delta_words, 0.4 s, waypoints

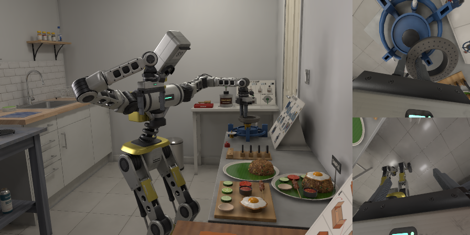R -109 209 1259, 0 100 0, -66 0 -75, 110. L 422 380 1934, 0 100 0, 46 0 -89, 27. Base. Camera 534, -1 19 98, 100 4 0

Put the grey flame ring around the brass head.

R right 0 L right 6 down 18 away 69 tipaway 0 close 26
